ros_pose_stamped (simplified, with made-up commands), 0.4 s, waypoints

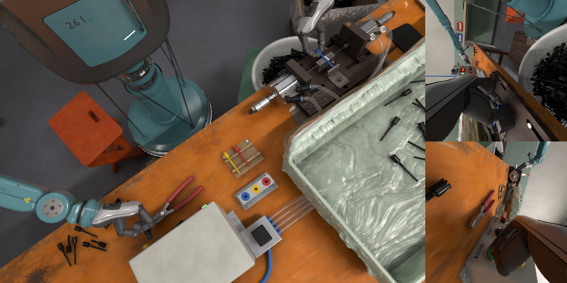R 626 -183 787, 80 5 -59, -3 100 4, 0, tips 21 44 80, 18 48 125, 6 44 74. L 429 500 773, 59 6 -81, -5 100 4, 6, tips 15 -34 124, 21 -54 126, 4 -56 125. Camera 770 47 1448, -38 5 -93, 51 84 -16
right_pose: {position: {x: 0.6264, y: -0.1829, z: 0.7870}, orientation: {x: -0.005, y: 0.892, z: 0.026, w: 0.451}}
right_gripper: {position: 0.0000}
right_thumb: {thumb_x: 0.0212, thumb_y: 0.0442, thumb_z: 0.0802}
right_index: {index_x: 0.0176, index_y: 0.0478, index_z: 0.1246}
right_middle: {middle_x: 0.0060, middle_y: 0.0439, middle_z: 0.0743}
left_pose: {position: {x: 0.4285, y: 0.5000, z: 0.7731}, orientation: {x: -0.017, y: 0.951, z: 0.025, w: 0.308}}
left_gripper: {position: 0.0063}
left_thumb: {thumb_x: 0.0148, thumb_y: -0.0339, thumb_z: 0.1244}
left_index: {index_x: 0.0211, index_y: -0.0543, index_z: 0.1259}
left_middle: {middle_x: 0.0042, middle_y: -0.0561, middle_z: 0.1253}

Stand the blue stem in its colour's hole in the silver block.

right_pose: {position: {x: 0.6263, y: -0.1829, z: 0.7870}, orientation: {x: -0.005, y: 0.892, z: 0.026, w: 0.451}}
right_thumb: {thumb_x: 0.0213, thumb_y: 0.0445, thumb_z: 0.0803}
right_index: {index_x: 0.0172, index_y: 0.0484, index_z: 0.1244}
right_middle: {middle_x: 0.0060, middle_y: 0.0439, middle_z: 0.0742}
left_pose: {position: {x: 0.4330, y: 0.4803, z: 0.8321}, orientation: {x: -0.065, y: 0.957, z: 0.000, w: 0.284}}
left_gripper: {position: 0.0000}
left_thumb: {thumb_x: 0.0163, thumb_y: -0.0489, thumb_z: 0.1197}
left_index: {index_x: 0.0204, index_y: -0.0445, index_z: 0.1217}
left_middle: {middle_x: 0.0044, middle_y: -0.0515, middle_z: 0.1234}
